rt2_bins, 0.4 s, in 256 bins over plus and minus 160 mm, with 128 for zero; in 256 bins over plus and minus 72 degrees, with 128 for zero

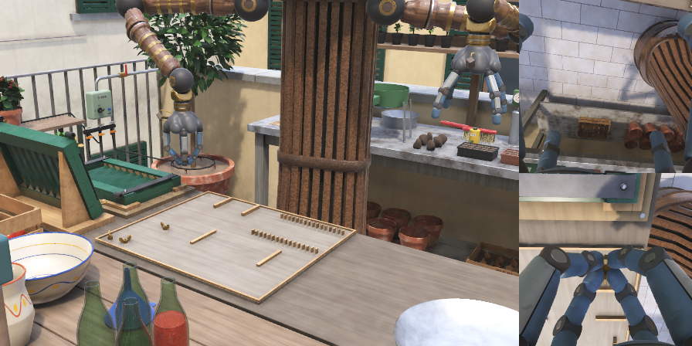R 378 -373 145, 0 1 -100, -53 85 0, 11, tips 0 -16 178, 16 -1 178, 0 15 178, -15 0 178. L 395 549 404, 0 0 -100, 63 -77 0, 195, tips 0 110 179, 110 0 179, 0 -110 179, -110 0 179. Base. Camera 2086 582 728, -89 -35 -31, -37 93 1

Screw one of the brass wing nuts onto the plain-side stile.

0 100 80 110 128 128 127 255 128 128 128 128 128 128 128 128 128 128 128 128 128 128 128 128 128 128 0 128 128 128 128 128 128 128 128 128 128 128 128 128 128 128
